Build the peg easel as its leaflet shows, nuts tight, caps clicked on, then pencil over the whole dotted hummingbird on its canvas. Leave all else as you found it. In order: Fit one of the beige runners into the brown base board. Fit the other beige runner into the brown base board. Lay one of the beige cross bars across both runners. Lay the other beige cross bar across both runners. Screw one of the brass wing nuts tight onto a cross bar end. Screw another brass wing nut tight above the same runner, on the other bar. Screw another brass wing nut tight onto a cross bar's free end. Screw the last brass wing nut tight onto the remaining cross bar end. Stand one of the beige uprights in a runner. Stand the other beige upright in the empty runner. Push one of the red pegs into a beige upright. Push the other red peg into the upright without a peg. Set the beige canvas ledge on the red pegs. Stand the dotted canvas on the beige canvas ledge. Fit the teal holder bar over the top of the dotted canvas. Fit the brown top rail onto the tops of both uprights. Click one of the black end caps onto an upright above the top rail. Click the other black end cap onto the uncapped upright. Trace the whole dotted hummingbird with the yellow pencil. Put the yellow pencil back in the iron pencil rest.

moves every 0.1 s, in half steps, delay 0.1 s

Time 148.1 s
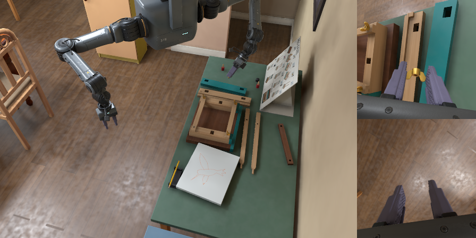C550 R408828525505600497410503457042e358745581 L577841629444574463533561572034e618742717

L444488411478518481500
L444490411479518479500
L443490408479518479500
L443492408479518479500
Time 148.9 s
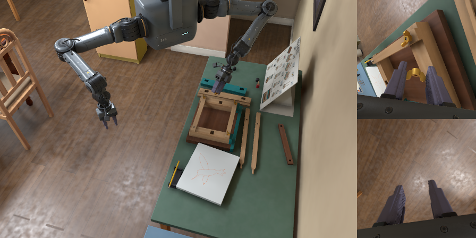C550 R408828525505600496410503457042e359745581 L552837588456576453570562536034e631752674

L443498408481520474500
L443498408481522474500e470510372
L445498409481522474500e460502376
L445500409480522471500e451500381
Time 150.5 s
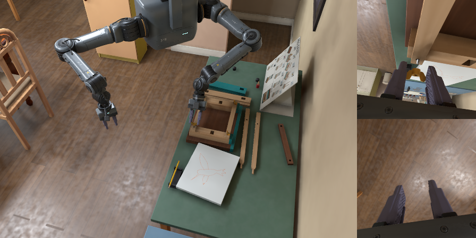C550 R408828525505600496410503457042e359745581 L520840534482577438596499471034e597753602

L503512499
L503508499
L503506499
L500506500
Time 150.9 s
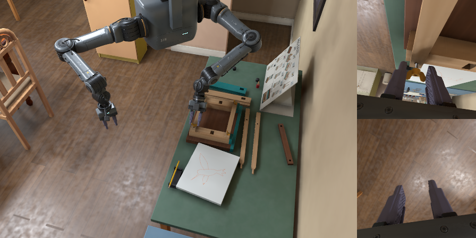C550 R408828525505600496410503457042e358745581 L520842534482577438596500471034e597754602

L500508500e499498497
L500510500
L500508500502502501500
L500506500
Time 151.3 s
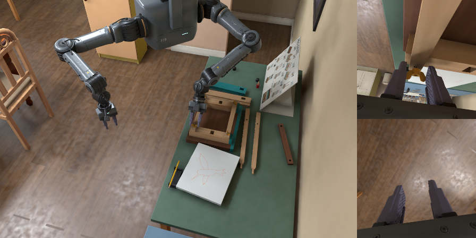C550 R408828525505600496410503457042e358745581 L520844534482577439596500471034e597754602

hold
hold
L500500500500500500500
hold
hold
hold
L500500500500500500512
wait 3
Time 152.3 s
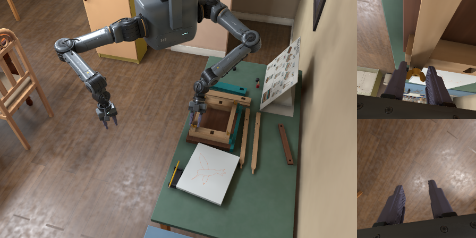C550 R408828525505600496410503457042e358745581 L520844534481577439595500470034e597755602

hold
hold
L501500498502500501500
L501500498505500498500
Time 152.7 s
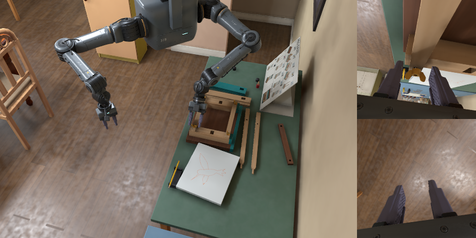C550 R408828525505600496410503457042e358745581 L520844534481577439595500470046e597755602

L500500496511500496500
L497500492520500494500
L496498489527500493500
L496496489531500490500
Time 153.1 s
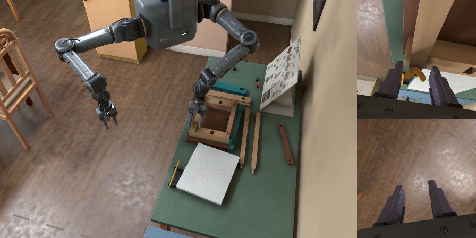C550 R408828525505600496410503457042e358745581 L520844533483583446595500470046e594753599

L498498490532500488500
L496496489533500491500
L498494490533500491500
L498494490534500489500
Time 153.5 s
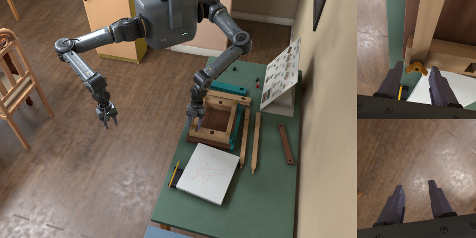C550 R408828525505600496410503457042e358745581 L519843530490595470595501470046e583750592

L495496491534500489500
L495494491531500490500
L497494492526500492500
L500496496516500494500
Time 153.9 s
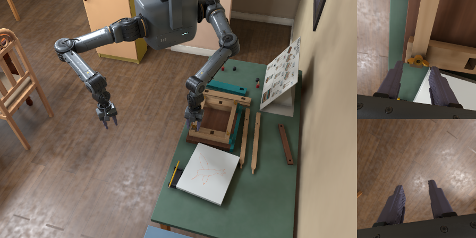C550 R408828525505600496410503457042e359745581 L518842528497600494595501470046e565748586

L491498496508500497500
L471498496
L453500503501500498500
L448500518e473496501
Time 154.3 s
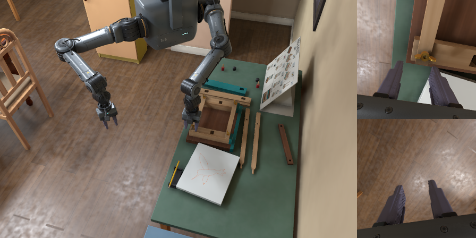C550 R408828525505600496410503457042e359745581 L514842527499600500595501470046e554748585

L463502534500500500500e501492498
L492500542e533496500
L511500543e550494505
L517500545e548484505
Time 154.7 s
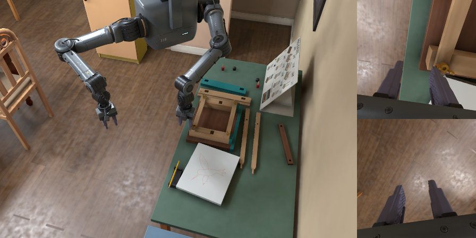C550 R408828525505600496410503457042e358745581 L508842535500600500595500470046e554747585

L518500543e545484507
L525500527e536490503
L533500504
L541502483
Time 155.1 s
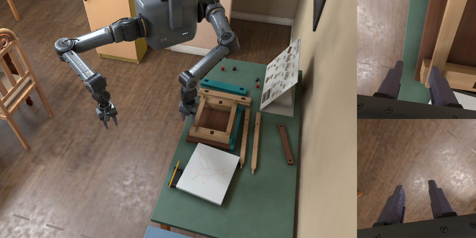C550 R408828525505600497410503457042e358745581 L513842542499600500595500470046e564744586

L536500470
L513500462
L490500456
L480500451
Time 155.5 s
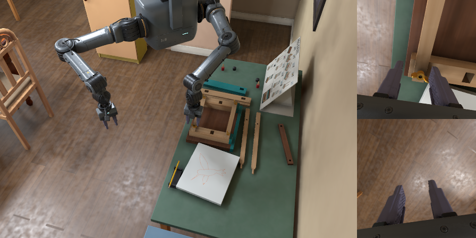C550 R408828525505600496410503457042e358745581 L518842535499600500595501470046e564744586

L480500458
L476500476
L469500495
L460500515
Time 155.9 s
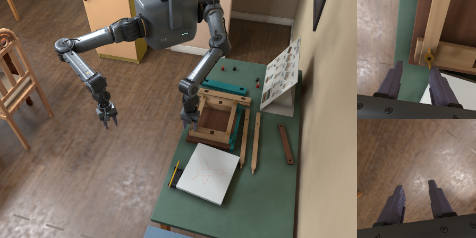C550 R408828525505600496410503457042e358745581 L513842528500600500595501470046e553746585

L464500530
L486500540
L510500544e548492505
L518500548e550488505
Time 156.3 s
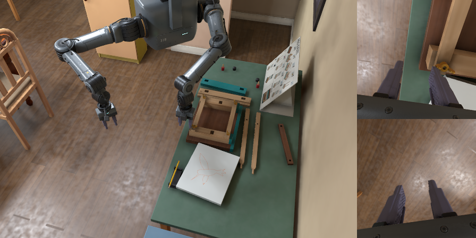C550 R407828524505600496410503457042e358745581 L508842534500600500595500470046e554746585

L518502541
L524502524
L533500504
L542500486
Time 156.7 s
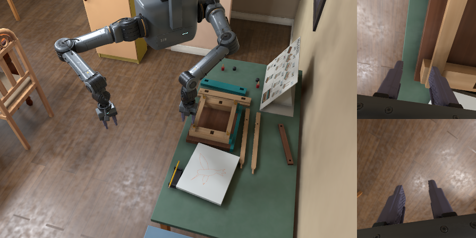C550 R408828525505600497410503457042e358745581 L513842542499600500595501470046e564745586

L536500470
L512500459
L490500456
L482500452
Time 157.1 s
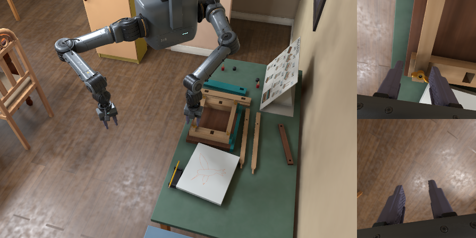C550 R408828525505600496410503457042e358745581 L518842535499600500595501470046e564745586

L480500458
L476500476
L467500496
L460500515
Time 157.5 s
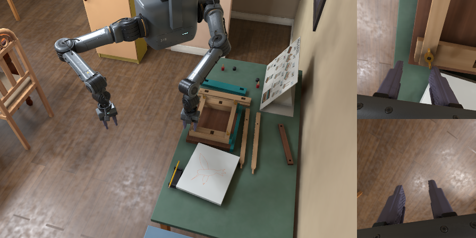C550 R408828525505600496410503457042e358745581 L513842528500600500595500470046e553746585

L464500530
L488500541
L510500546
L518500548e550488505
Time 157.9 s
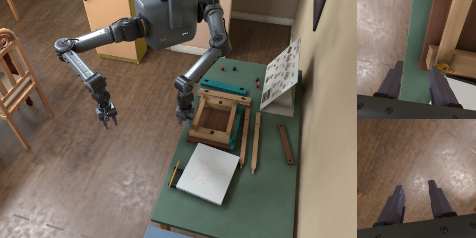C550 R407828524505600496410503457042e358745581 L508842534500600500595500470046e554746585

L520502542
L526502525
L533500504
L540500485
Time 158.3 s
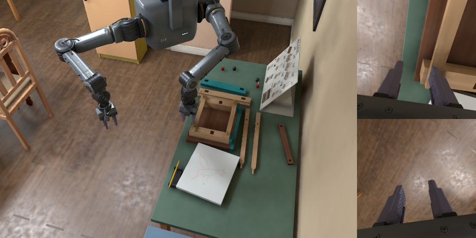C550 R408828525505600496410503457042e358745581 L513842542499600500595501470046e564745586

L534500469
L512500459
L496500461
L505502474
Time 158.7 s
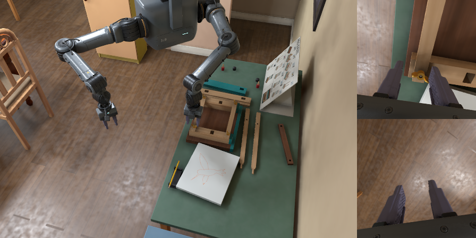C550 R408828525505600496410503457042e358745581 L518842535499600500595501470046e564745586

L517502488
hold
hold
L498500499500500500460
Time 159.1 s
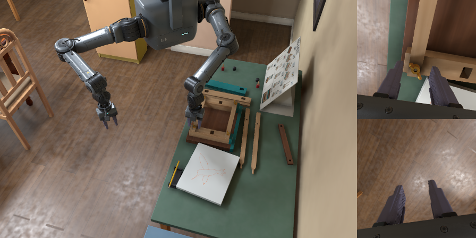C550 R408828525505600496410503457042e358745581 L520843533500600500595501470046e563745586

L498500499500500500460
L500500500500500500460
hold
hold
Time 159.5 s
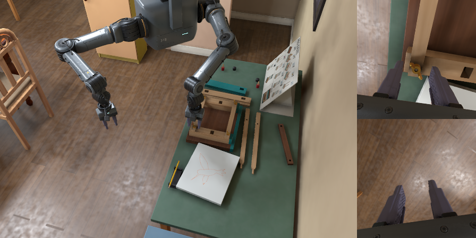C550 R408828525505600496410503457042e358745581 L520843533499600500595501470043e562745586

L500500500500500500464
hold
hold
hold
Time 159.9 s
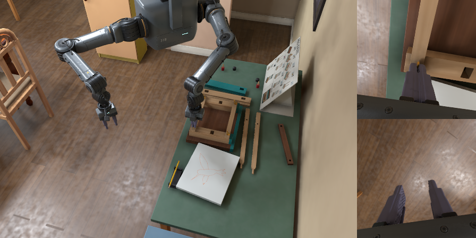C550 R408828525505600496410503457042e358745581 L520843533499600500595501470002e562745586

hold
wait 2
L500500500500544500500
L500500500500586500500
L500500500500600500500e489466495
